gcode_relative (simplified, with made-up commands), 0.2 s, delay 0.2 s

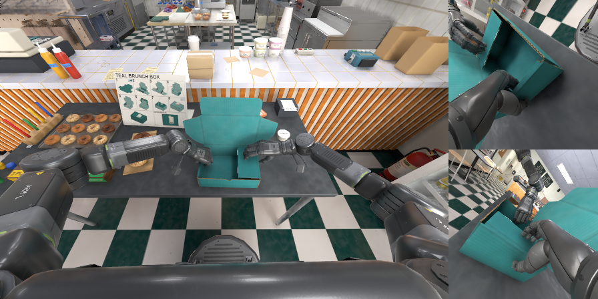R 461 -146 83, 14 46 -88, 5 88 47, 64, tips 15 8 124, 21 87 125, 4 87 125, -12 86 122, -27 83 111. L 475 97 38, 32 17 -93, 8 98 20, 3, tips 15 -39 123, 18 -57 123, 4 -57 123, -12 -56 121, -27 -59 109. Base. Head -1 51. Camera 68 -3 655, 62 -1 -78, -2 -100 0

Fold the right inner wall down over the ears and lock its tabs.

T1 G91 G1 X0.1 Y-0.4 Z-3.4 A-2.7 B-0.6 C-0.3 S58.2
T1 M100 (thumb) 0.0 1.6 0.0
T1 M100 (index) 0.0 1.9 0.0
T1 M100 (middle) 0.0 2.2 0.0
T1 M100 (ring) 0.0 -2.9 0.0
T1 M100 (little) 0.1 1.8 -0.6
T2 G91 G1 X0.0 Y0.0 Z0.0 A0.0 B0.0 C0.0 S0.0
